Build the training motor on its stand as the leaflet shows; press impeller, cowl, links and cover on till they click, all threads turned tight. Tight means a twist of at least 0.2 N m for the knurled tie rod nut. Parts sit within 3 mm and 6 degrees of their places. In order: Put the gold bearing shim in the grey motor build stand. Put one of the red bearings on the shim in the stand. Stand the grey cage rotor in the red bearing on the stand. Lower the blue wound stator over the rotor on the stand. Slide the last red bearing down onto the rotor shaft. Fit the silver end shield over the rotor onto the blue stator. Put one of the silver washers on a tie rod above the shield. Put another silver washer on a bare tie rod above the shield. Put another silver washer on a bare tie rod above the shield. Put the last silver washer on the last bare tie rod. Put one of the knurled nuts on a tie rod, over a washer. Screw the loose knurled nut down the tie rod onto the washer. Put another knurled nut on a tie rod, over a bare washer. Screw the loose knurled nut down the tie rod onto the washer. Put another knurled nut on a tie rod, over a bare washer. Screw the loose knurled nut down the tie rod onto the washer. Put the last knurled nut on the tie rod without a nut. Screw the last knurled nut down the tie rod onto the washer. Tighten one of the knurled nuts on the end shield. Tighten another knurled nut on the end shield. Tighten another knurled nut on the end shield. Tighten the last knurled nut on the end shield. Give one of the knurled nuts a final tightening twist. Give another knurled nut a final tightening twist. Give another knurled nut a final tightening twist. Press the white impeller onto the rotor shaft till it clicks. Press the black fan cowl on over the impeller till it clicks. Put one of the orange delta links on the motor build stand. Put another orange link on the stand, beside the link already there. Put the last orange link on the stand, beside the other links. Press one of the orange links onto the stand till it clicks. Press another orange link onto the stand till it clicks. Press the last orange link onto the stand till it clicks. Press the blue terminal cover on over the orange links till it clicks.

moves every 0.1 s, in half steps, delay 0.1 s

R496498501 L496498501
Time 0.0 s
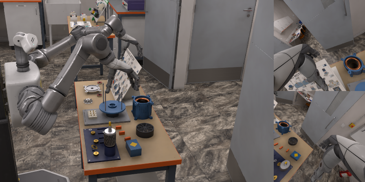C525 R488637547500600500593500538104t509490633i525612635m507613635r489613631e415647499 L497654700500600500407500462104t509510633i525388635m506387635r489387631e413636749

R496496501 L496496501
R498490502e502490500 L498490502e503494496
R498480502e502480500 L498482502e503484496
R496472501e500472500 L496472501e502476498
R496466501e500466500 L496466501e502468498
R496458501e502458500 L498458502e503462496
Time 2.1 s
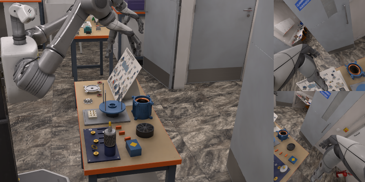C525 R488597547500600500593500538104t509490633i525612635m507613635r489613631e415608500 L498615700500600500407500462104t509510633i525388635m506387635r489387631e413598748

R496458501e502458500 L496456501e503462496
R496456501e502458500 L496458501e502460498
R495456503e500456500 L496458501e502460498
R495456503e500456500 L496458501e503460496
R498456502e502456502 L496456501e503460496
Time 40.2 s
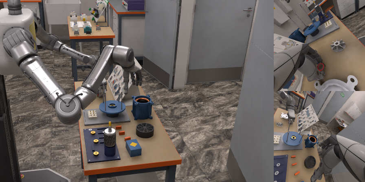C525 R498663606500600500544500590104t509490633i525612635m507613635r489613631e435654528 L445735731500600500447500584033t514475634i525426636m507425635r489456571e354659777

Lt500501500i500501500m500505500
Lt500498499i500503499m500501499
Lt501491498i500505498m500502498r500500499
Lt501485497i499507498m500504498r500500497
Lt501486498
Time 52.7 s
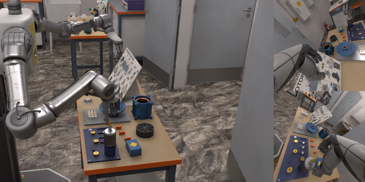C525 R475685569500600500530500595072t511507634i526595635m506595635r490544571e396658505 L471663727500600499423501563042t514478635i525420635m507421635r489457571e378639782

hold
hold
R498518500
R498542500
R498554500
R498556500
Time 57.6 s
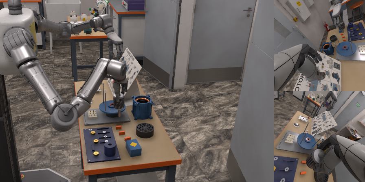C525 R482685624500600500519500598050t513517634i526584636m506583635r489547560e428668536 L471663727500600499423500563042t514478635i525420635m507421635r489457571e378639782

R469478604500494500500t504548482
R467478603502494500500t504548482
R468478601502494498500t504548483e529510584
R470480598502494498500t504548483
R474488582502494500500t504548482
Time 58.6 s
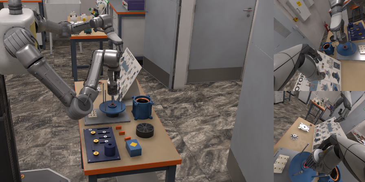C525 R472687665500600499510501599050t513517634i526584636m506583635r489547560e438673569 L471663727500600499423501563042t514478635i525420635m507421635r489457571e378639782

Rt504548482
Rt504548483
Rt504548483
Rt503548483
Rt503548483m500475492
Rt503548483
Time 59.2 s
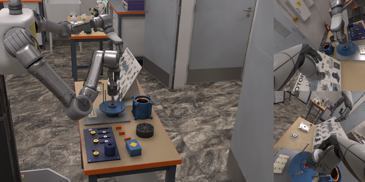C525 R472687665500600499510501600050t513517634i526584636m506583635r489547560e438674569 L471663727500600499423501563042t514478635i525420635m507421635r489457571e378639782

Rt503548482
Rt503548482m500475491
Rt503548483
Rt503548483
R497488495t503548482
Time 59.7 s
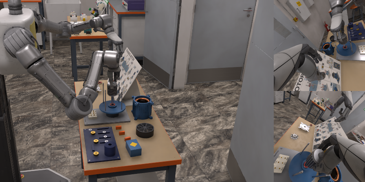C525 R472687665500600499510501600050t513517634i526584636m507584636r489547560e438674569 L471663727500600499423501564042t514478635i525420635m507421635r489457571e378639782

Rt503548482
Rt503548482
Rt503548482
Rt503548482
Rt503548482
R498492498502500500500t503548483
R498496498502500502500t503548483
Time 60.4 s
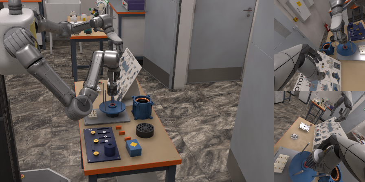C525 R472687665500600499510501600050t513517634i526584636m507584636r489547560e438674568 L471663727500600499423501564042t514478635i525420635m507421635r489457571e378639782

R500500498t504548482
R500500498502500502500t504548482
R498500498t504548483
R497500497t504548482
R497500497t504548482
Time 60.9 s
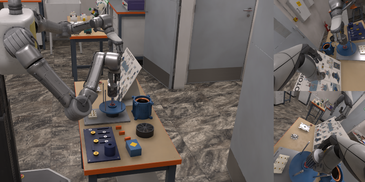C525 R472689665498600501510500600050t513517634i526584636m507584636r489547560e437675568 L471663727500600499423501563042t514478635i525420635m507421635r489457571e378639782

R497500497t504548482
R498500498t504548483
R498500498t504548482
R497504497t504548482
R498490498t504548482
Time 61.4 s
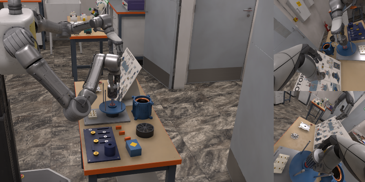C525 R472691665498600501510499600050t513517634i526584636m507583636r489547560e436675568 L471663727500600499423501564042t514478635i525420635m507421635r489457571e378639782

Rt504548482
Rt504548483
R497488497t504548483
Rt504548482
Rt504548482
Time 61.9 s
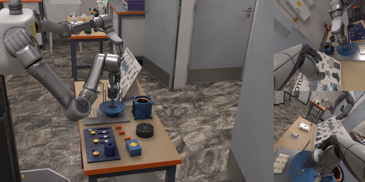C525 R472692665498600500510500600050t513517634i526584636m507584636r489547560e436675568 L472663727500600499423501564042t514478635i525420635m507421635r489457571e378639782

Rt504548482
R498492498t504548483
R497500497t504548483
R497508497t504548482
R497514497t504548482
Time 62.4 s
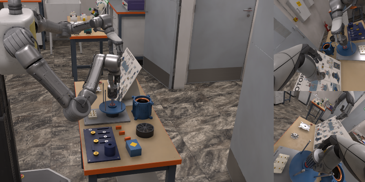C525 R472692665498600501510499600050t513517634i526584636m507583636r489547560e436675568 L471663727500600499423501564042t514478635i525420635m507421635r489457571e378639782

R497520497t504548482
R498526498t504548483
R498528498t504548483
R497526497t504548483
R495526495t504548483
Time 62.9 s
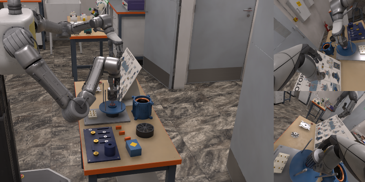C525 R472696665499600501510499600050t513517634i526583636m507583636r489547560e434676568 L471663727500600499423501564042t514478635i525420635m507421635r489457571e378639782

R497526495t504548483
R497526495t504548483
R497524497t504548483
R497524497498502502500t504548483
R497526495t504548483
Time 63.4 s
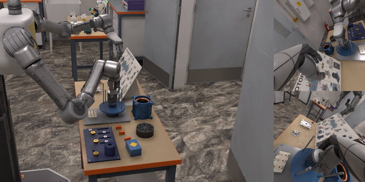C525 R472701665499600501510500600050t513517634i526583636m507583636r489547560e432678567 L471663727500600499423501563042t514478635i525420635m507421635r489457571e378639782

R497522495t504548483
R497514495500500500500t504548483
Rt505548483i497475494
Rt505548483
Rt505548483
R497512495t505548483
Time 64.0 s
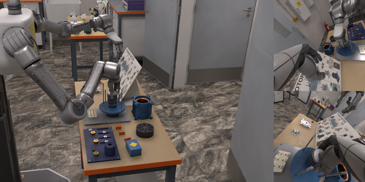C525 R472703665499600500510500599050t513517634i527583636m507583635r489547560e432679567 L471663727500600499423501563042t514478635i525420635m507421635r489457571e378639782

R497506495t505548483
R497504495t505548483
Rt505548483
R495512495t502526495i498487498m499487497
Rt500501500i500500501m500499500
Rt500499500i500501500m500501500
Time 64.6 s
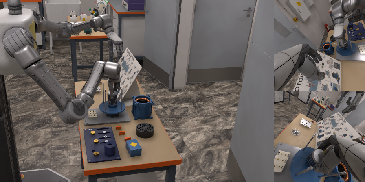C525 R472703665499600500510500599050t513517634i527583636m507583635r489547560e432679567 L471663727500600499423501564042t514478635i525420635m507421635r489457571e378639782

hold
Ri500501500m501500500
Rt500500499i500501500m500501500
Rt499496500i500505500m500504500
Rt499493499i499508499m500508499r500498505
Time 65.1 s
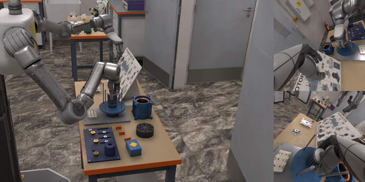C525 R472704665498600500510500599056t513515634i527586636m508586636r489547560e431679567 L471663727500600499423501564042t514478635i525420635m507421635r489457571e378639782

Rt499493500i499509499m500510499r500499505
Rt499497500i499504500m499505500r500499506
Ri499500500m499500500r500499506
Rt500501500i499498500m500497500
R498488498t500501500i500498500r500499504
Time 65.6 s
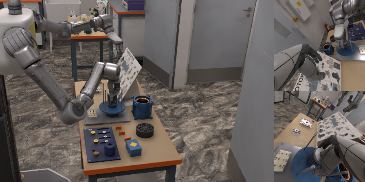C525 R471704665498600500511500599071t512508634i526595635m507595635r489545567e431679567 L471663727500600499423501563042t514478635i525420635m507421635r489457571e378639782

R498470498
R498452498
R498442498
R500440498
R502444498
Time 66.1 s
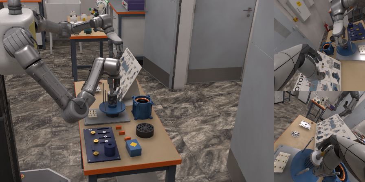C525 R472696665499600500511500599068t512508634i526593635m507593635r489544571e435676567 L471663727500600499423501563042t514478635i525420635m507421635r489457571e378639782

R513452497500502502500e523482515
R528462496501508504500
R536470496501510504500
R534476495501508504500
R526482495500506502500
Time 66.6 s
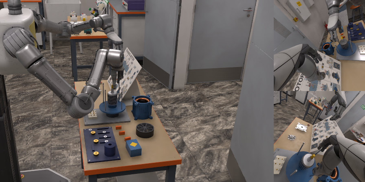C525 R477684664496600500515500599068t512508634i526593635m507593635r489544571e440672570 L471663727500600499423501563042t514478635i525420635m507421635r489457571e378639782

hold
hold
hold
hold
R498498498
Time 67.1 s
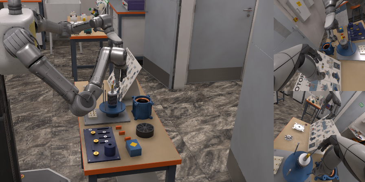C525 R480682664495600500518501598068t512508634i526593635m507593635r489544571e442670570 L471663727500600499423501563042t514478635i525420635m507421635r489457571e378639782

R498500498
hold
hold
R498498498
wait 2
Rt500499501i499503501m499494499
Rt499493501i496509501m498477489
Rt498486500i493515500m499462470
